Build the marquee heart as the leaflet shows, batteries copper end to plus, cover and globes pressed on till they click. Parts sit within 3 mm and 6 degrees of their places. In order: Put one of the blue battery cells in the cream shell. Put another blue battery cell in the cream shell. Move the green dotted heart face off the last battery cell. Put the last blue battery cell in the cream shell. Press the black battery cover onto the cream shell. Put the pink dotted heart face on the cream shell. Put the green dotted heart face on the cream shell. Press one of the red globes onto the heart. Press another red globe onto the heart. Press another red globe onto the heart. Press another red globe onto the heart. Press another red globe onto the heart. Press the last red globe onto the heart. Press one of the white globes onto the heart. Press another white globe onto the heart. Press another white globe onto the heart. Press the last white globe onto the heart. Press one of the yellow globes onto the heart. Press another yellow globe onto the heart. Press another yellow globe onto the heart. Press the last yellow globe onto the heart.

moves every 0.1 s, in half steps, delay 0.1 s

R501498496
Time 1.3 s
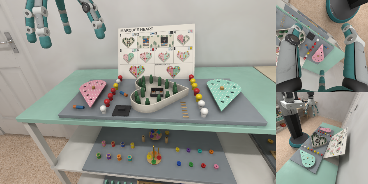C531 R457512345500600500410500544158t500410647i585472647m553573647r447573647l415472647e432394263

Ri502499499l498499499
Ri510497495l490497495
Ri519494489l481494489
Ri518494489l482494489
Ri516495489l484495489
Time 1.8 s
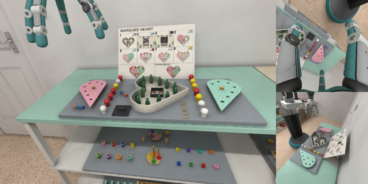C531 R457512345500600500410500544158t500410647i597468641m553573647r447573647l403468641e432394263

Ri512496490l488496490
hold
Ri505499496l495499496
Ri502499498l498499498
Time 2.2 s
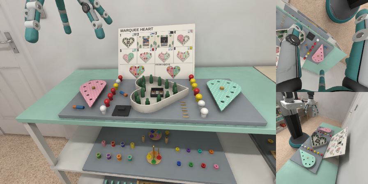C531 R457512345500600500410500544158t500410647i611464630m553573647r447573647l389464630e432394263

R489508496500510500500t500504500m498497500r502497500
R472526490500524500500t500507500m496494500r504494500
R458542486500536500500t500510500m494492500r506492500
R447550484502542500500t500511500m494491500r506491500
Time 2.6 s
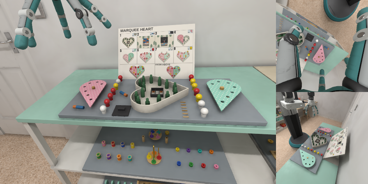C531 R453516344500600499416500555153t500415647i612463629m550568647r450568647l388463629e431394263

R443554482502546500500t500509500m494491500r506491500
R441554482500548500500t500507500m494491500r506491500
R441554482500550502500t500505500m493491500r507491500
R443554484500550502500t500505500m493491500r507491500
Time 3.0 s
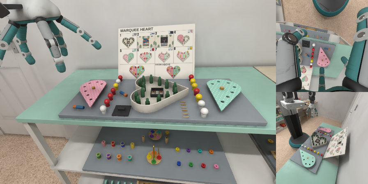C531 R441527341501600499440501580128t500427647i612463629m542558647r458558647l388463629e429395267

R443554482500548502500t500506500m493491500r507491500
R443554482502548500500t500507500m493491500r507491500
R443554484502548500500t500508500m493491500r507491500
R445552484500546502500t500508500m493491500r507491500
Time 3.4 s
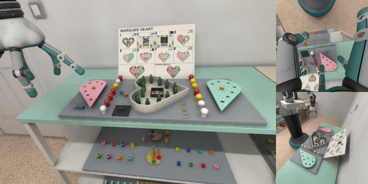C531 R428540338501600500473500596106t500434647i612463629m534547647r466547647l388463629e425398273

R456542486500538502500t500509500m493490500r507490500
R470528490500526502500t500509500m493490500r507490500
R483514492500514502500t500508500m493490500r507490500
Rt500509500m493490500r507490500
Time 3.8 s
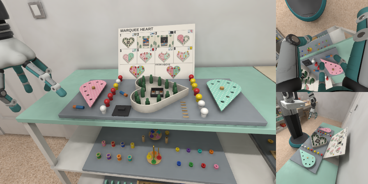C531 R419548336500600499497501600081t500445647i612463629m526536647r474536647l388463629e422401279

Rt500510500m493490500r507490500
R502498498t500511500m493490500r507490500
Rt500511499m493490499r507490499
Rt500511499m493490499r507490499
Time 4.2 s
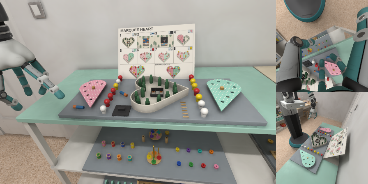C531 R419548336500600499498501600055t500456647i612463629m518525647r482525647l388463629e421401279

Rt500512500m493491500r507491500
R501496496t500512500m497496500r503496500
Rt500511500m497496500r503496500
Rt500511500
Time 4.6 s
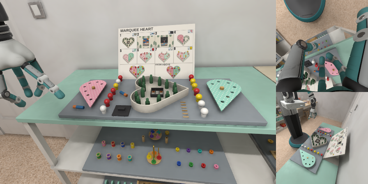C531 R419548336500600499498501600032t500469647i612463629m512517647r488517647l388463629e421401279

R501498496t500506500r501499500
Rt500507496i499501501m495493496r505493496l501501501
Rt500501500i501500500m500499500r500499500l499500500 B501500500
Rt500502500m500500499r500499500 B506499500
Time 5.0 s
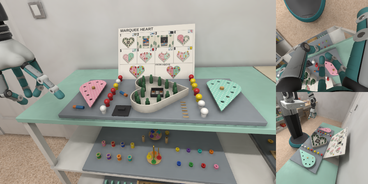C531 R419548336500600499498501600018t500480645i612463629m509512645r491513645l388463629e421401279

Rt500507497i499500502m497496497r503495497l501500502 B515498500
Rt500517491i494502505m491488492r509488492l506502505 B525497500
Rt500500501i499500501m501502501r499502501l501500501 B534497500
Rt500499502i499500501m500501501r500501501l501500500 B542496500
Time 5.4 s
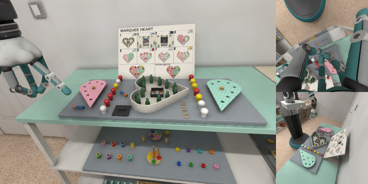C531 R423548341500600500498500600002t500491640i610464632m506507642r494506642l390464632e425401284

Rt500491506i503499497m504508504r496509504l497499497 B547495500
B549495500
Rm503504502 B549495500
Ri504499497 B547495500
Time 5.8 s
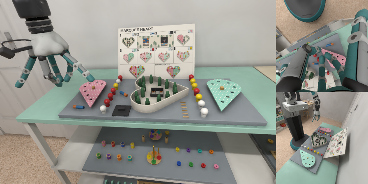C531 R434548359500600500498500600017t500483646i610464632m510513646r490514646l388463629e435401300

Ri504499496 B543495499
B537496499
Ri501500499 B529497500
B519498500
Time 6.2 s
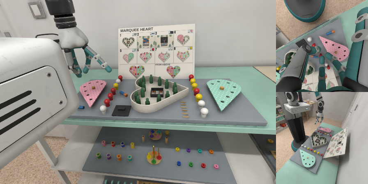C531 R444548374499600499498501600020t500482646i613463629m511514646r489515646l388463629e445401316

B509500500
hold
hold
hold
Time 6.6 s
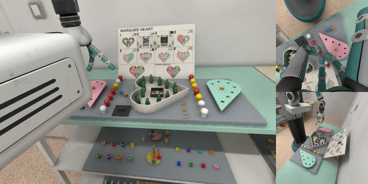C531 R445548377500600500498500600020t500482646i613463629m511514646r489515646l388463629e447401320

hold
hold
hold
hold
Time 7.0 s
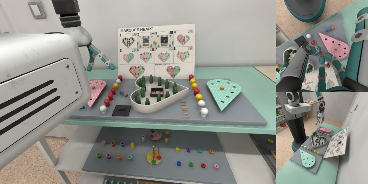C531 R445548377500600499498501600020t500482646i613463629m511514646r489515646l388463629e448401321

R497472496500502500500
R489452496502504498500
R462464487505516491500
R435490481506528487500
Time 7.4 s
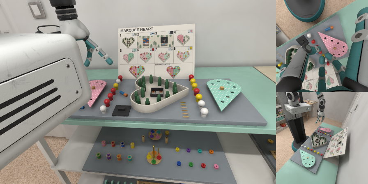C531 R443542377501600500501500600020t500482646i613463629m511514646r489515646l388463629e447398316

R431524484506530487500
R448564488507524491500
R468592491505516493500
R483602492504508497500
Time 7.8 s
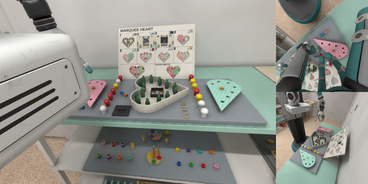C531 R431551374511599504520494598020t500482646i613463629m511514646r489515646l388463629e439400319

R491598495502504500500
R495586497
R499566496
R501544496
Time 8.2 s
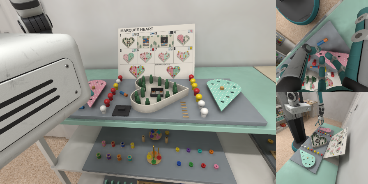C531 R429571374512599504523493597020t500482646i613463629m511514646r489515646l388463629e432413334

R502524498
hold
hold
hold
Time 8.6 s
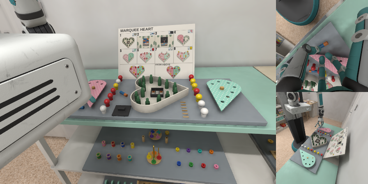C531 R429576374512599504522493597020t500482646i613463629m511514646r489515646l388463629e431417339

R502512498500502500500
R502528500500504500500
R502532500500504500500
R500528498
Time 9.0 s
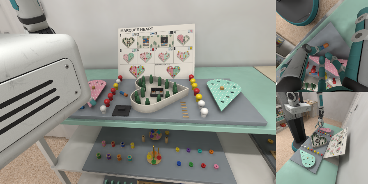C531 R429579374512599504524493597020t500482646i613463629m511514646r489515646l388463629e430420341

R499526496
R499522496
R501512496
R501502494500500502500
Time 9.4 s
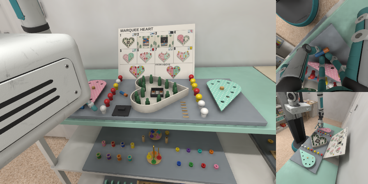C531 R429586374512599504525493597020t500482646i613463629m511514646r489515646l388463629e429425345

R501498490497500508500
R500498488496500515500
R502500490494500515500
R501502494496500513500
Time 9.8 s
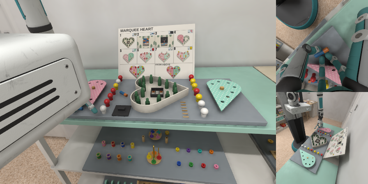C531 R428586372505600502525497597020t500482646i613463629m511515646r489515646l388463629e431425345

R499502496497500508500
hold
hold
Rt500501500m499499500r501499500
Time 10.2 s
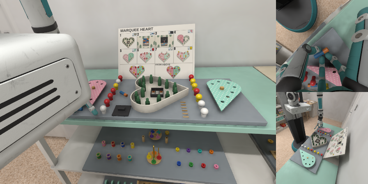C531 R428586372500600500525500597020t500482646i613463629m511515646r489515646l388463629e434425346

Rt500504500m497497500r503496500
R502500498
Rt500504500m497496500r503496500
Rt500500499
Rt500503498i498501502m499498498r502497498l502501502
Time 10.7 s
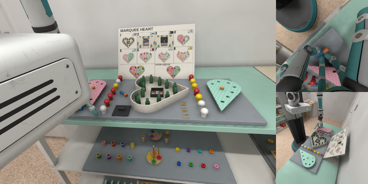C531 R428586372500600500525500597014t500485647i613463629m508512647r491513647l388463629e434425346

Ri494502505l504501504
Rt500505499m499498499r502497498l505502504
Rt500504499i494502505l506502505
Ri495501504l506502505
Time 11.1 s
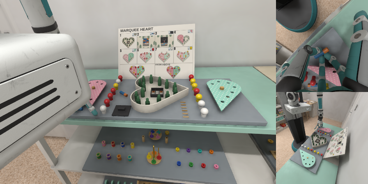C531 R428586372500600500525500597013t500486646i609465633m508512646r491512646l390464632e434425346

Ri495501504m500497499
Ri496501503r501496498l504501503
hold
hold
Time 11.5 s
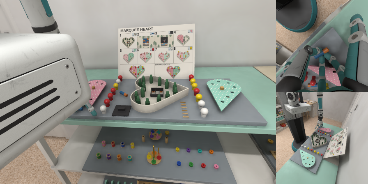C531 R428586372500600500525500597013t500486647i603466637m508512647r491512647l397466637e434425346

R502496498
R502486498
R504466497r500498499
R512448500502506500500i501500500l499500500
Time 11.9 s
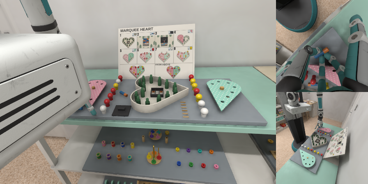C531 R428584372500600500525500597013t500486647i602467638m508512647r492512646l398467638e434424346

R542438508502522498500l499500499
R573436515499536496500i501500499
R596454522499548496500i503499497l499500499
R607476525501554494500
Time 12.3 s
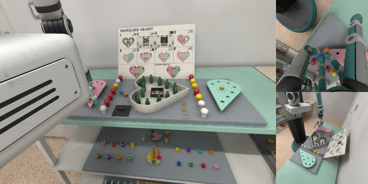C531 R439572374502600500543499590013t500486647i603467638m508512647r491512646l398467637e441415339

R609490526501558494500
R611496524501558494500
R613500524503558493500
R613500526503558492500
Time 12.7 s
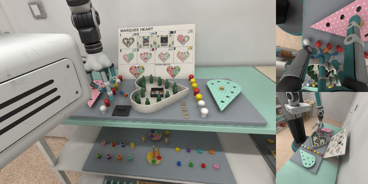C531 R463570380505600499577497564013t500486647i602467638m508512647r491512646l396466636e454414338

R611498526503558492500
R611498526505556493500
R611498526507556493500
R611500524505556491500
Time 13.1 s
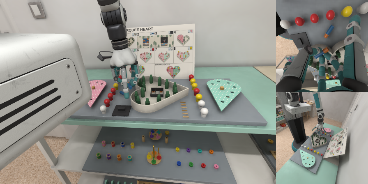C531 R484570385509600499595492531013t500486647i602467638m508512647r491512646l396466636e466417340

R600504522505552493500
R586508520505544493500
R556512512503530495500
R529514506504514497500
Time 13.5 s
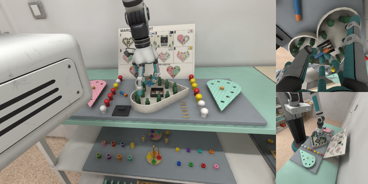C531 R507572390513599498599487491013t500486647i602467638m508512647r491512646l396466636e476423341

R510510501502504498500
hold
hold
Ri505498496m501497499r500498500l501500501
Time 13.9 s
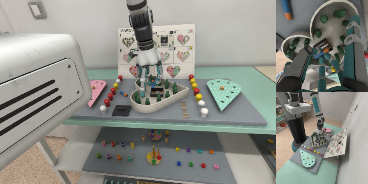C531 R510574391514599498598486487013t500486647i602467638m508512647r491512646l396466636e478425342

R500500498
R500510498502502500500
R500520498502504500500
R502526498500504500500
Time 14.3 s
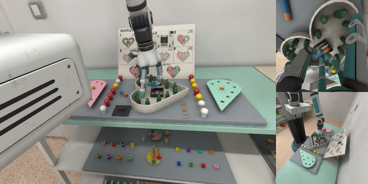C531 R509575391514599499598486486013t500486647i605465636m508511647r491512647l396466637e478426342

R502524498
R502520498
R500516498
R500510498
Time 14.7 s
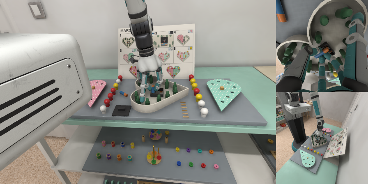C531 R510580391514599498598486484013t500486647i606465636m508511647r491512647l397466637e480430345

hold
hold
Rm500498499l499500499
Rt500501500i501500500m500499500r500499500l500500499
Rt500499500m500501500r500501500l500499500
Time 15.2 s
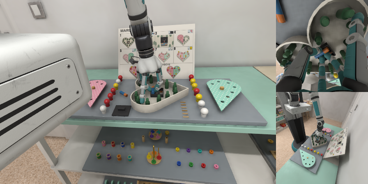C531 R509581391514599498598486485013t500486646i606465636m509512647r492513647l397466637e480431345

Rr499501500l500500501
Rt500498500i500500501m501501500
Rr499501500l501501501
Rt500496501m502502500r498502500l499500499
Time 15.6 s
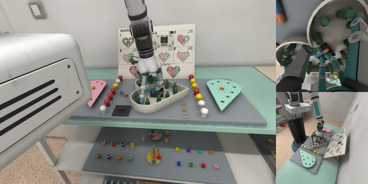C531 R509581391514599498598486485014t500486646i606465635m509513647r491514647l396466637e480431346

Rt500495501i499500500
hold
Rt500497500l496499497
Rt500500499
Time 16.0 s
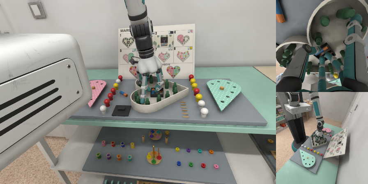C531 R509581391514599498598486485020t500482647i603466638m510515647r489515647l398467639e480431346

Rt500501500
Rl499499499
hold
hold
R498470498500498500500l499500499
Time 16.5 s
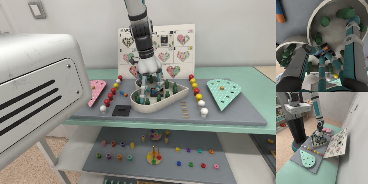C531 R509581391514599498598486485021t500482647i601467639m510515647r489516647l396466637e480431346

R490444498500494502500
R454444501499472506500i505499496l496499497
R416462506496450511500i508498494r500499500l492498494
R394482510496438513500i507498495
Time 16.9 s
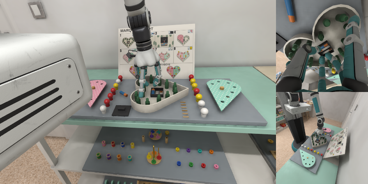C531 R505573391512599499599488494021t500482647i601467639m510515647r489516647l398467638e476424342

R392496510496436513500l496499497
R402508508498442512500i507498494l496499497
R418516506500450512500l496499497
R450522501499468508500l496499496
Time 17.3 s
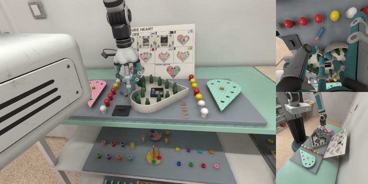C531 R483571394504600500593496538020t500482647i608465634m511515647r489515647l391465633e467421343

R478522499501486504500i502499498
R496514499
hold
Ri501500499l499499499
